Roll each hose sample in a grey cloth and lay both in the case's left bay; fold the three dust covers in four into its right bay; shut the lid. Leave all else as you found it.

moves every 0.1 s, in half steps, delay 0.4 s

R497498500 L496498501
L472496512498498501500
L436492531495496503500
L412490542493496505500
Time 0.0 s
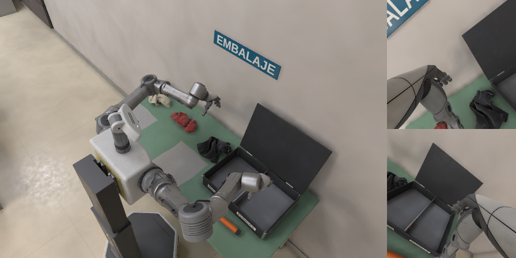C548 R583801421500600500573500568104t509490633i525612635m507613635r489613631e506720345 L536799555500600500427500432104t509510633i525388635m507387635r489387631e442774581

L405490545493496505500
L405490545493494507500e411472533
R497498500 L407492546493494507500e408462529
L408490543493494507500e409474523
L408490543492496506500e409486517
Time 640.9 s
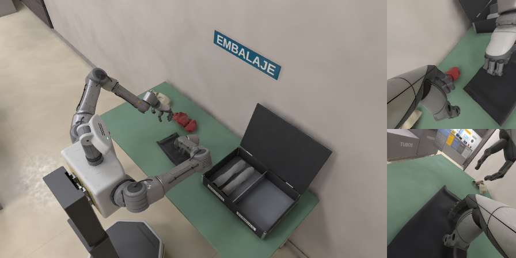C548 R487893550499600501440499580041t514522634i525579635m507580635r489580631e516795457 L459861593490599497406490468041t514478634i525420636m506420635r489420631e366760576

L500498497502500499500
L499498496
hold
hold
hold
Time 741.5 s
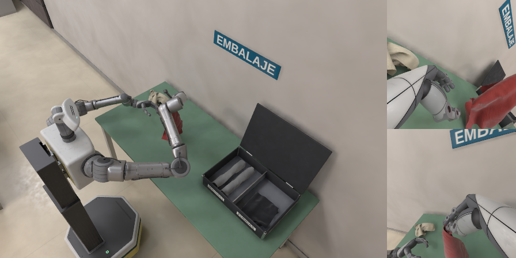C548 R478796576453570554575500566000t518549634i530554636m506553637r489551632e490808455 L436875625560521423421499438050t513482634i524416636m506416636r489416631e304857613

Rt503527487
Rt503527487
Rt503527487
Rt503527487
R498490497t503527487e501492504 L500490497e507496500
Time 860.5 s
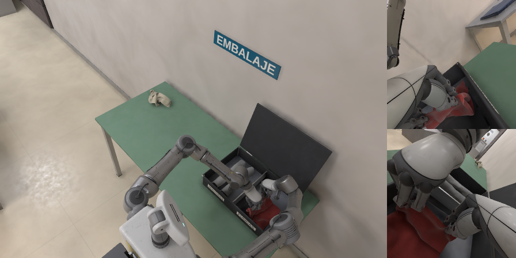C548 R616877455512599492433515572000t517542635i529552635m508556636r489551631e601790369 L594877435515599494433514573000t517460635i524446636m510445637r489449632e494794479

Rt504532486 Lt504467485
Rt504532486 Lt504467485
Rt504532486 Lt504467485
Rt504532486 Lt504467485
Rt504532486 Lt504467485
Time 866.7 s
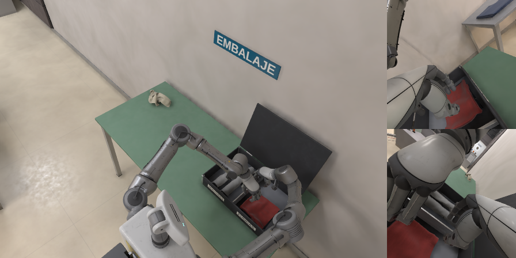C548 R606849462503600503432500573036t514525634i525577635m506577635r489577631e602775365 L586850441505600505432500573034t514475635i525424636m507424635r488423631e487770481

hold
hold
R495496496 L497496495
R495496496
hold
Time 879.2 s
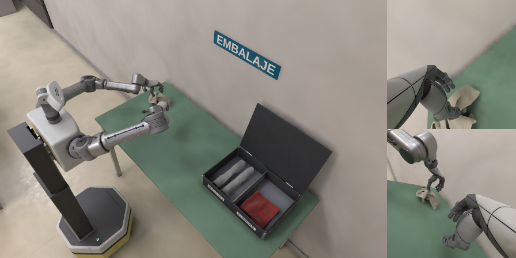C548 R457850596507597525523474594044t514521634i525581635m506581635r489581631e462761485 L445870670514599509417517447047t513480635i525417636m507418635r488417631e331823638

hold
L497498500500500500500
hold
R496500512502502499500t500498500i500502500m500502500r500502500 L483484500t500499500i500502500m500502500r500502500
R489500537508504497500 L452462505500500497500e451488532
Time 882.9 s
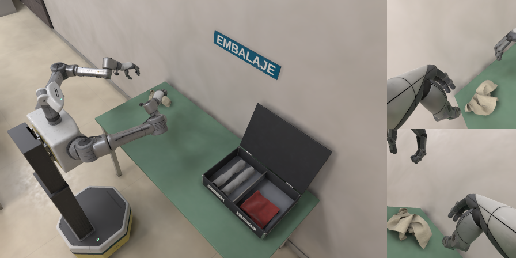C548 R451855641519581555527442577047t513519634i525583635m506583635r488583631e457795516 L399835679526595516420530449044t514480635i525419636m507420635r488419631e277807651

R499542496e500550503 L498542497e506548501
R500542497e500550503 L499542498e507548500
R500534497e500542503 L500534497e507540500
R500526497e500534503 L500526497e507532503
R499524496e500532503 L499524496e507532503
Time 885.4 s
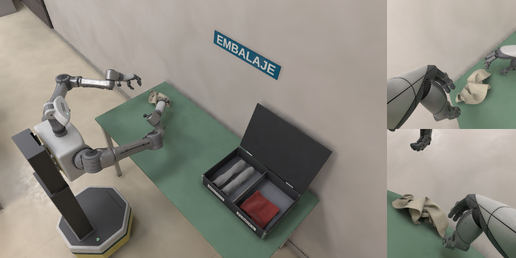C548 R454889659527568568524427564047t513519634i525583635m506583635r488583631e446841528 L399858679526595516420530449044t514480635i525419636m507420635r488419631e277828651

R499498496
hold
R497496500
R493496510
R487496519
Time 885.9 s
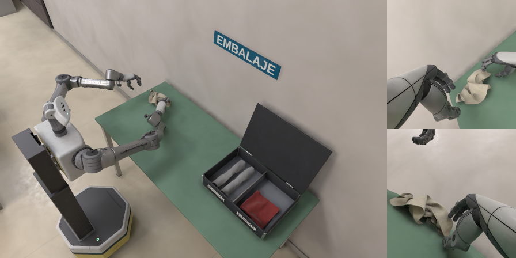C548 R455891663529564571523423560047t513519634i525583635m506583635r488583631e442846531 L399858679526595516420530449044t514480635i525419636m507420635r488419631e277828651

R483496524498502501500
R485496523
R493496517
R502496513
R507496510
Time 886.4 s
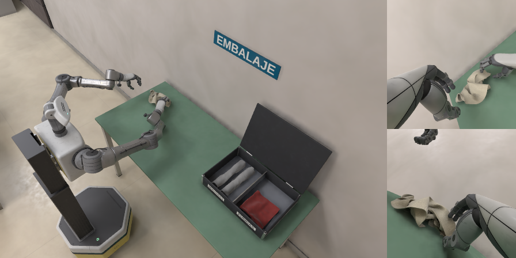C548 R452891667529565571524424560047t513519634i525583635m506583635r488583631e438847535 L399858679526595516420530449044t514480635i525419636m507420635r488419631e277828651

R506496508
R506496508
R506496508
R501496504
hold
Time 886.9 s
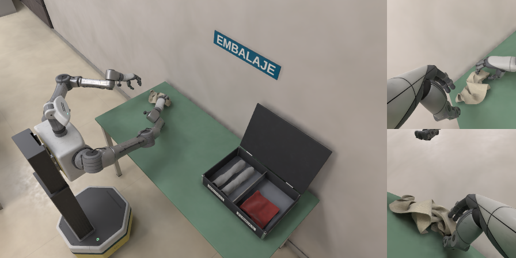C548 R453891672529565571524424560047t513519634i525583635m506583635r488583631e433848539 L399858679526595516420530449044t514480635i525419636m507420635r488419631e277828651

hold
hold
hold
R498496494504500499500t500498500i500501500m500501500r500502500
R497494492509500499500t499495500i500505500m500505500r500505500
R497492492510500497500t499494500i500506500m500506500r500506500
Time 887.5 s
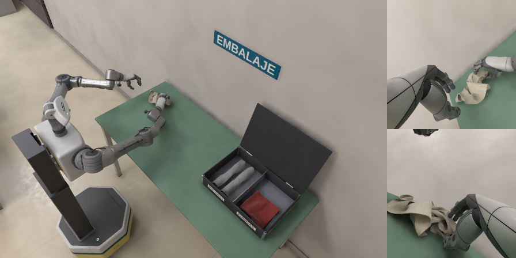C548 R453891674529565570524424560047t513519634i525583635m506583635r488583631e431849541 L399858679526595516420530449044t514480635i525419636m507420635r488419631e277828651

R497492492509500496500
R496494491509498496500
R499494491508500497500
R504496488506500498500
R505496487
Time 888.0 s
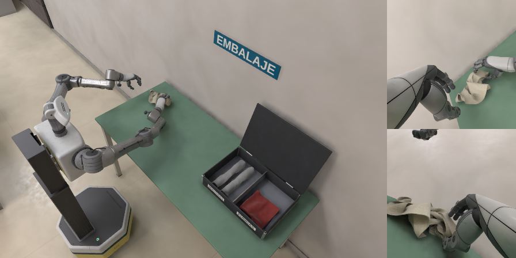C548 R453890673530559575523419555058t513514634i525588635m506588635r488588631e431850541 L399858679526595516420530449044t514480635i525419636m507420635r488419631e277828651

R508496484500500500500
R508496484
hold
hold
hold
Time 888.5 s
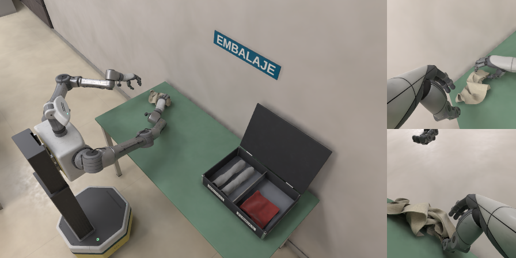C548 R455890671531556577521417551059t512513634i525588635m506589635r488589631e432850539 L399858679526595516420530449044t514480635i525419636m507420635r488419631e277828651

R503496500
R506496505
R507496507
R507496507
R507496507499500498500
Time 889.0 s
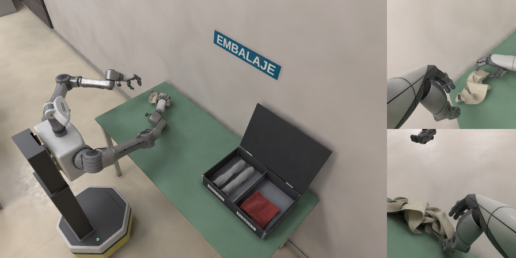C548 R455890671531556577521417551059t512513634i525588635m506589635r488589631e433850539 L399858679526595516420530449044t514480635i525419636m507420635r488419631e277828651

R506498505
R503496500
hold
hold
hold
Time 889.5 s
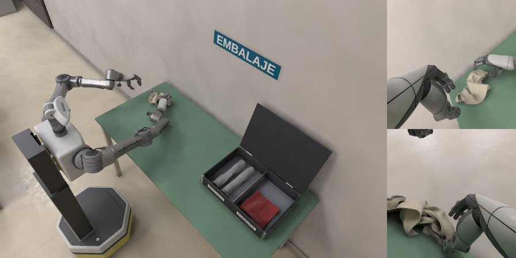C548 R458890674531556577521417552059t512513634i525589635m506589635r488589631e428850543 L399858679526595516420530449044t514480635i525419636m507420635r488419631e277828651

hold
hold
hold
R497496492
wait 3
R500494493t501504500i500496500m500497500r500496500
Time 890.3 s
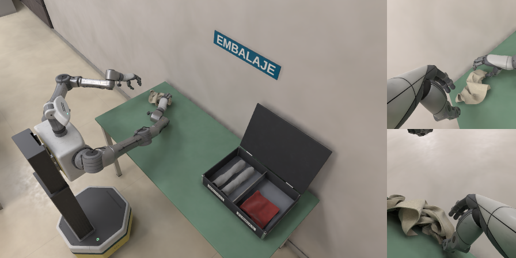C548 R458890674531556577521417552059t512513634i525589635m506589635r488589631e428850543 L399858679526595516420530449044t514480635i525419636m507420635r488419631e277828651

R500490493t500505500i500498500m500499500r500494500
R500488493t501515498i500493499m500496499
R500488493t500502500i500498500m500498500r500499500
R500488493t500503500i500496500m500495500r500497500
R501490494i500497501r500497500
R499490496501500502500m500495500
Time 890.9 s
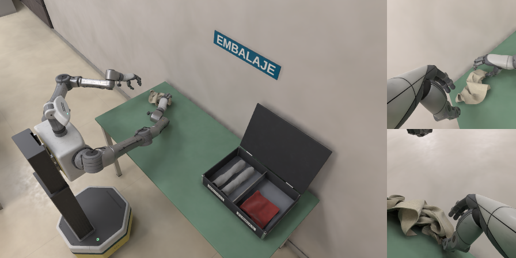C548 R458889674531556577521417552054t513517634i525586635m506587635r488585631e429849542 L399858679526595516420530449044t514480635i525419636m507420635r488419631e277828651

R499488496t500505500i500498500m500499500r500496500
R499488496t501513498i499494499m500497500r500495500
R499490496t500499500i500499500m501500500r500499500
R498492494t499496500m500499500r500502500
hold
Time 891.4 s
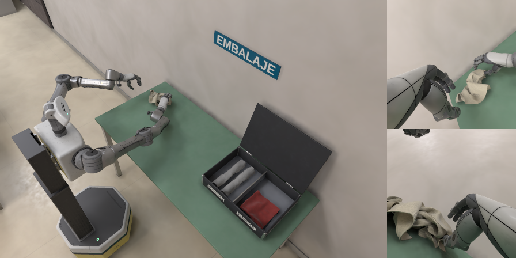C548 R459887673531556577521417552043t514522634i525580636m506581635r489581631e431848541 L399858679526595516420530449044t514480635i525419636m507420635r488419631e277828651

hold
Ri500501500
Rt500501500i500498500m500499500r500498500
R500498500m501500500r500496500
R501498504t500508499i500494499m500498500r500494500
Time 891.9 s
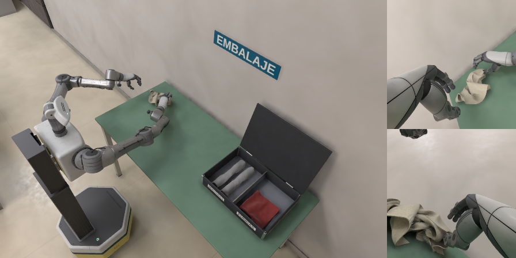C548 R459885673531556577521417552041t514522634i525579636m506580635r489580631e431848541 L399858679526595516420530449044t514480635i525419636m507420635r488419631e277828651

R499496506t500501500i500499500m500499500r500499500
R499496506499502498500t500502500i500498500r500499500
Rt500509498i500494499m500497499r500497500
R498498497500500500500t500499500i500501500m500499500r500501500
R498498494m500499500
Rm500500501
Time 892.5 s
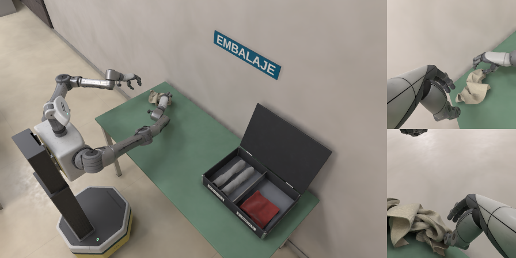C548 R459886675531556577521417552035t515526634i525575635m506579635r489576631e428848544 L399858679526595516420530449044t514480635i525419636m507420635r488419631e277828651

hold
hold
R496496491i500499500m500499500r500499500
R496498488t501503501i500496500m500496500r500495500
R497500485t501505501i500495500m500495500
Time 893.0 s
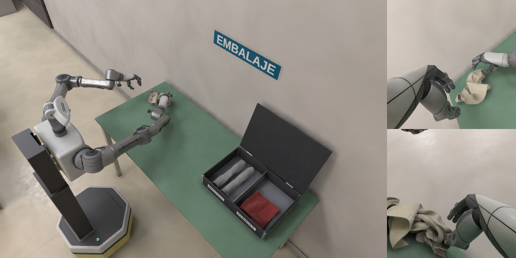C548 R460886676532556577521417552036t514525634i525576635m506577635r488577632e427848544 L399858679526595516420530449044t514480635i525419636m507420635r488419631e277828651

R495498486t501504500i500495500m500495500r500495500
R498498487t501505500i500495500m500495500r500495500
R496498488t500502500i500499500m500499500r500495500
R496498488501500502500t501508498i500496499m500498499r500495500e504496499
R496500488t500501500i500498500m500498500r500499500
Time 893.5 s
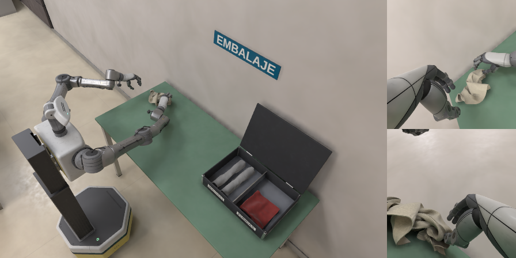C548 R459886674532556577521417552028t515528634i525572635m506572635r489573632e430848542 L399858679526595516420530449044t514480635i525419636m507420635r488419631e277828651

R497498490t500503500i500496500m500495500r500496500
R497498490t500501501i500497500r500494500
R497498492t501503500i500495500m500495500
R497500492t501504500i500495500m500495500r500494500
R497500492t501504500m500495500r500494500
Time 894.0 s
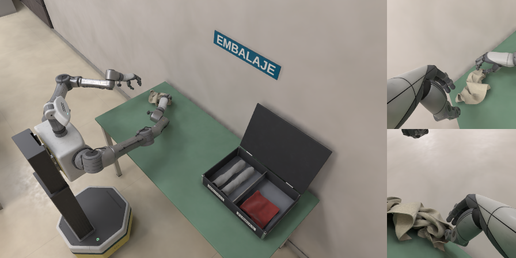C548 R459887672531556577522417552019t516533634i525567635m506568635r489567632e432848540 L399858679526595516420530449044t514480635i525419636m507420635r488419631e277829651

R499498491t501504500i500495500m500495500r500494500
R499498491t501504500i500495500m500495500r500494500
R499498491t501504500i500495500m500495500r500494500
Rt501504500i500495500m500495500
Rt501505500i500494499m500494499
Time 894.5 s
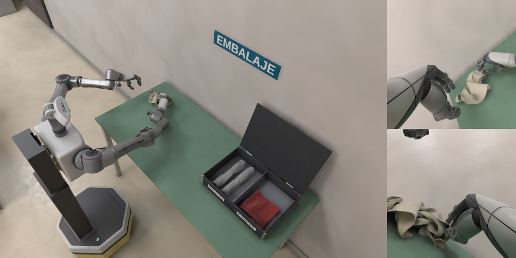C548 R459888671531556577521417552007t517538634i525561635m506561635r489557632e433848539 L399858679526595516420530449044t514480635i525419636m507420635r488419631e277829651

Rt501506500i500493499m500494500
Rt501507498i499495498m500497498
Rt502520494i497488496m499493497
Rt504532487i495483493m499489494
Rt505535485i495482492m499488494
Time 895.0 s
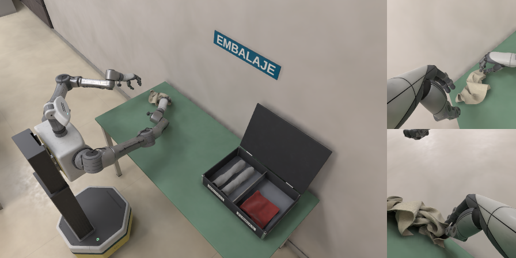C548 R459888671531556577521417552001t516539636i526556636m507555637r489551632e434848539 L399858679526595516420530449044t514480635i525419636m507420635r488419631e277829651

Rt504535485
Rt504535485
Rt504535485
Rt504535485i497481491
Rt504535485
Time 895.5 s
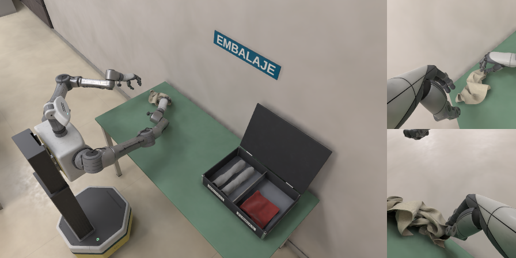C548 R459888671531556577521417552000t517539636i523555636m506555637r489551632e434848539 L399858679526595516420530449044t514480635i525419636m507420635r488419631e277829651

Rt504535485m499488494
Rt504534485
Rt504534485i495482492
Rt504534485
R498494494t504534485
R496482491496500501500t504534485
R495468489492500503500t504534485
R493460490492498503500t504534485
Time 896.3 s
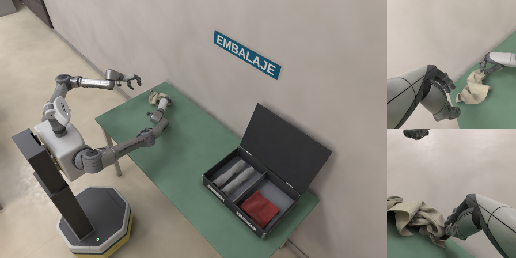C548 R459888671531556577521417552000t517539636i526554636m506555637r489551632e434848539 L399858679526595516420530449044t514480635i525419636m507420635r488419631e277829651

R495462489492498503500t504534485
R495462489491500504500t504534485
R494462487491500504500t504534485e517464493
R496460483490504500500t504534485e517454496
R496456481487508499500t504534485
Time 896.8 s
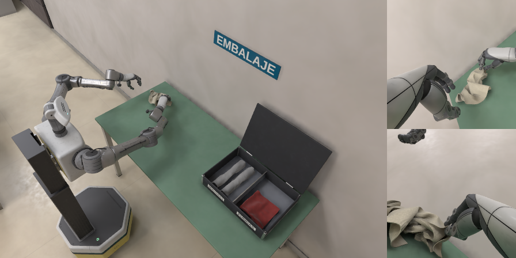C548 R458881669530561573523421557000t517539636i526554636m506555637r489551632e440842535 L399858679526595516420530449044t514480635i525419636m507420635r488419631e277829651

R494458477484508499500t504534485
R495458476483508497500t504535485
R497460478482508498500t504535485
R495460479483508500500t504535485
R495458479484508499500t504535485e493430507
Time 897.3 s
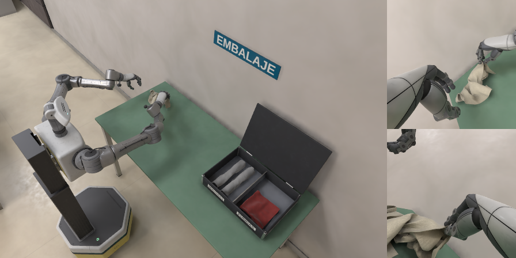C548 R456871665532569564526428564000t517539636i526554636m506554637r489551632e446828532 L399858679526595516420530449044t514480635i525419636m507420635r488419631e277829651

R495458479484508499500t504535485e489426508
R497458478482510498500t504535485
R495458476482510498500t504535485
R494460477484508499500t504535485
R497458478484508499500t504535485
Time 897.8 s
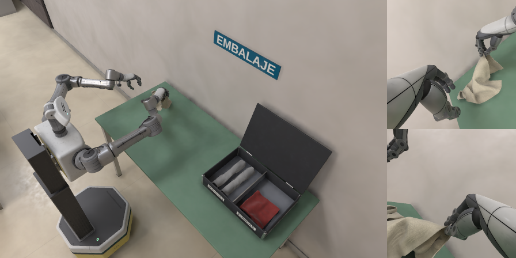C548 R456861659537578551530438573000t517539636i526553636m506554637r489551632e446808532 L399858679526595516420530449044t514480635i525419636m507420635r488419631e277828651

R497460478482508498500t504535485
R496462481484508499500t504535485e471444508
R496476488492506499500t504535485
R498490494t504535485
Rt504535485
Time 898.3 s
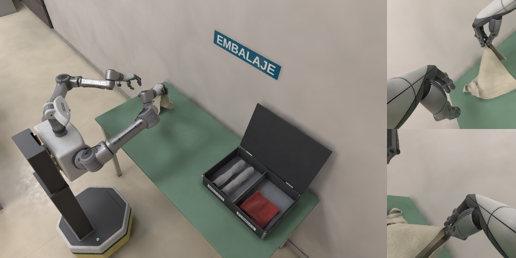C548 R455850653542584535535450579000t517539636i526553636m506554637r489551632e442791532 L399858679526595516420530449044t514480635i525419636m507420635r488419631e277828651

Rt504535485
Rt504535485
Rt504535485
R499498498t504535485
R500498500t504535485
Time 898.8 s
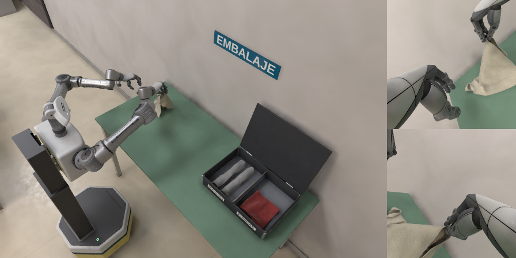C548 R455848651543585530537453580000t517539636i526553636m506554637r489551632e440786532 L399858679526595516420530449044t514480635i525419636m507420635r488419631e277829651

Rt504535485
Rt504535485
Rt504535485
Rt504535485
Rt504535485
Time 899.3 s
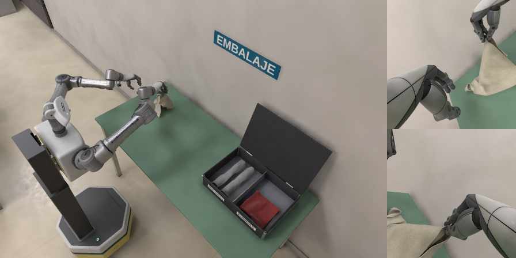C548 R455848652543585530537453580000t517539636i526553636m506554637r489551632e439786533 L399858679526595516420530449044t514480635i525419636m507420635r488419631e277829651

R500496497t504535485
R504488492498504504500t504535485 L498500487495494493500
R507476485497508507500t504535485 L495506476488490486500
R508468480499510508500t504535485 L494508470486488483500
R509466479497510510500t504535485 L492508469486488483500
R512466482497510510500t504535485 L495508469486488483500
R510468483497510510500t504535485 L495510469485488482500
R509468481496510508500t504535485e489476498 L494510470485488482500
R509466481496510508500t504534485e486474498 L494510470484488484500
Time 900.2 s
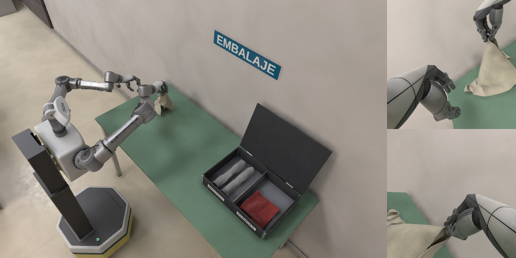C548 R456843649540588526544456578000t517539636i526553636m506554637r489551632e439781530 L398859674534593510427533440044t514480635i525419636m507420635r488419631e273835649

R509468481496510508500t504534485e489478498 L494510467484490484500
R511468480499510508500t504535485e492482499 L495510469485490482500
R511474480500514507500t504535485 L495508469485488482500
R508484477499516506500t504535485 L494510467486488483500
R508488477501518504500t504534485 L494510467486488483500
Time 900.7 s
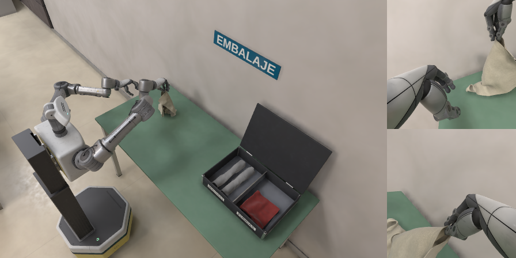C548 R459835645534592520555463575000t517539636i526553636m506554637r489551632e437773528 L397862666549587501441534427044t514480635i525419636m507420635r488419631e269845646

R510488476501518504500t504534485 L497512468483488483500
R510490476501518504500t504534485 L502512469483488483500
R510490476502518503500t504534485 L508510470486488483500
R508490477502518503500t504534485 L511512470486488483500
R508488477501518504500t504534485 L511512470485488482500
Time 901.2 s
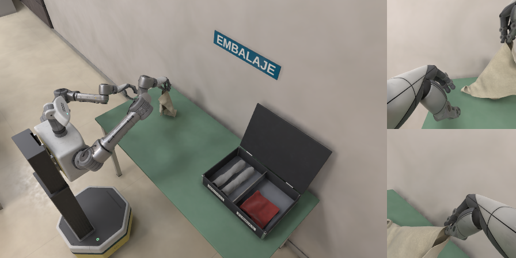C548 R461830639531594515567467567000t517539636i526553636m506554637r489551632e436770526 L396865657563577496455532416044t514480635i525419636m507420635r488419631e267859641

R508490477502518506500t504534485 L510514469485488482500e517556468
R510490476502518506500t504534485 L510512469486490483500e519554467
R510490476501520504500t504534485 L512512469486490483500e522556462
R508488477501520504500t504534485 L511512470485488482500
R508488477501518504500t504534485 L511512470485488482500
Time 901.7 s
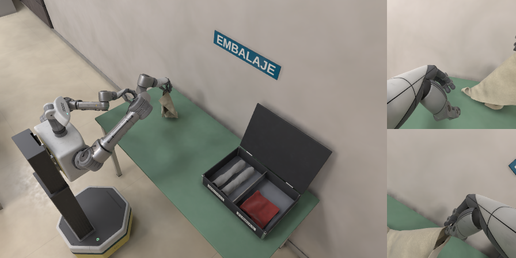C548 R464828634529595512579469554000t517539636i526553636m506554637r489551632e435768525 L399868650576565493470524408044t514480635i525419636m507420635r488419631e271875633

R508488477502518503500t504534485e492494503 L511514468484488484500
R510490476502518503500t504534485e492494506 L511514468484488484500
R508490477501518504500t504534485 L511512468485488482500
R510490476501518504500t504534485 L512514469485488482500
R508490477501518504500t504534485 L511512470486488483500
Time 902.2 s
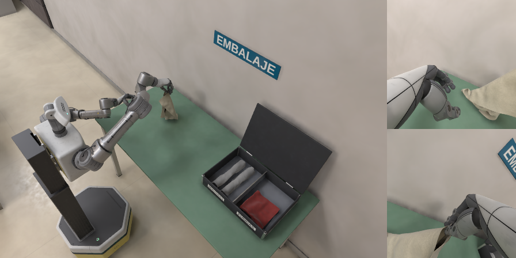C548 R466826628526596508588473538000t517539636i526553636m506554637r489551632e434765524 L403871642586550493484514402044t514480635i525419636m507420635r488419631e277891621

R506492484501512504500t504534485 L507508478490492490500
Rt504534485
Rt504534485 L500498497
Rt504534485
Rt504534485
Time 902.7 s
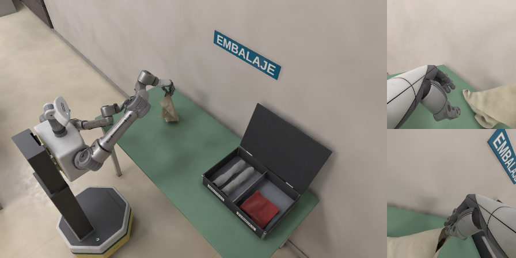C548 R469824622523597505594476523000t517539636i526553636m506554636r489551632e433764524 L406874634594535497496501400044t514480635i525419636m507420635r488419631e283903606

Rt504534485
Rt504534485 L500498497
R500498497t504534485
Rt504534485
Rt504534485 L500498497
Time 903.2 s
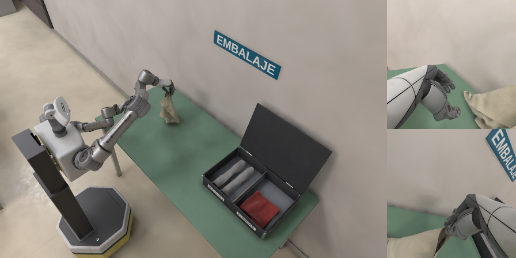C548 R469823622523597505595477522000t517539636i526553636m506554636r489551632e433764524 L406875634594534497497500400044t514480635i525419636m507420635r488419631e283903606

R499498496t504534485
Rt504534485
Rt504534485
R500496497t504534485 L499496498e499494506
R500486497t504534485e499492506 L499488498e499486506
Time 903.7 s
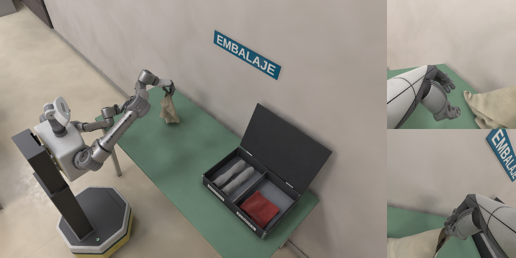C548 R469823622523597505595477522000t517539636i526553636m506554636r489551632e433764524 L406875634594534497497500400044t514480635i525419636m507420635r488419631e284903606

R498474497t504534485e497480507 L500474497e501476504
R498462497t504534485e499470506 L500462497e501464502
R499454496t504534485e501464504 L500454497e504458502
R499446496t504534485e498460504 L500444497e506454505
R500450497t504534485e499462506 L500448497e505456504
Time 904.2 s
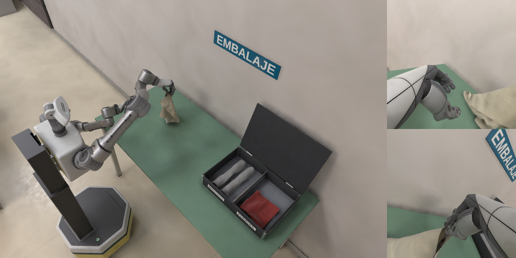C548 R469822622523597505595477522000t517539636i526553636m506554636r489551632e433761524 L406873634594534497497500400044t514480635i525419636m507420635r488419631e283900607

R499454498t504534485e499464506 L499452498e501458502
R498456497t504534485e501464504 L499456498e501458502
R499456496t504534485e501464504 L500456497e501458502
R499458496t504534485e501464504 L499458496e502458499
R500458497t504534485e500464507 L499458496e500458500
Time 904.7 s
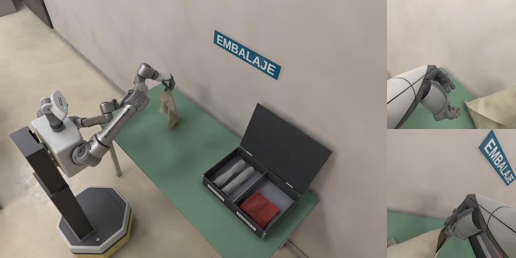C548 R469809622523597505595477522000t517539636i526553636m506554636r489551632e433749524 L407860634594534497497500400044t514480635i525419636m507420635r488419631e284888607

R500458497t504534485e500464507 L499458498e500458500
R498456497t504534485e501464504 L499456498e501458502
R498454497t504534485e501464504 L500454497e503458500
R499456496t504534485e501464504 L500456497e503458500
R499458496t504534485e499464506 L500456497e501458502
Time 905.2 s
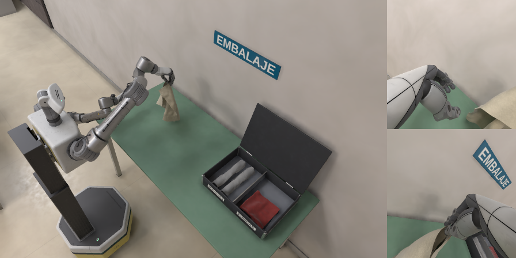C548 R469797622523597505595477522000t517539636i526553636m506554636r489551632e433737524 L407848634594534497497500400044t514480635i525419636m507420635r488419631e284877607

R499458496t504534485e499466506 L499458498e501458502
R499464498t504534485e502468506 L499464498e499462498
R500474497t504534485e503474508 L498476497e495466493
Rt504534485 L499488496e498482497
Rt504534485
